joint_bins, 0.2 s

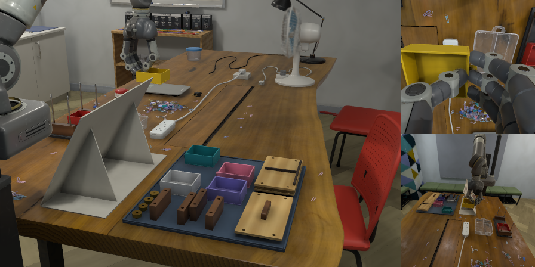R joints 21 36 17 83 -29 75 -114, 672 -90 260, 0 5 -100, 1 100 5, 0, tips 0 -12 175, 30 9 177, 0 9 178, -30 9 177. Torso joints 752. Base. Camera -765 -788 609, 89 30 -35, 32 -95 0

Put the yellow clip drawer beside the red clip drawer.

114 127 130 133 128 122 147 0 128 128 128 128 128 128 128 128 128 128 128 128 128 128 128 128
